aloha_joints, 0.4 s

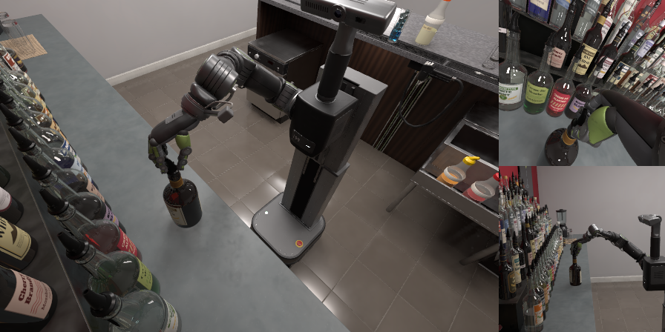R joints 132 20 80 63 87 83 -106, 609 -35 231, 22 21 -95, 88 -47 10, 19, tips 16 32 114, 25 66 113, 7 68 114, -11 61 111, -28 63 99. Torso joints 791. Camera 723 324 650, -45 -45 -77, -73 68 3
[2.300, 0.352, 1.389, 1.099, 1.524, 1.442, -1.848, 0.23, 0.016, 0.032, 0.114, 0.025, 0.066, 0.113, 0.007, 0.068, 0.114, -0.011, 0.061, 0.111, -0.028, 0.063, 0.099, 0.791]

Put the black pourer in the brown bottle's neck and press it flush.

[2.308, 0.349, 1.393, 1.092, 1.524, 1.447, -1.853, 0.02, 0.017, 0.038, 0.112, 0.025, 0.065, 0.113, 0.007, 0.066, 0.114, -0.011, 0.061, 0.111, -0.027, 0.063, 0.099, 0.792]
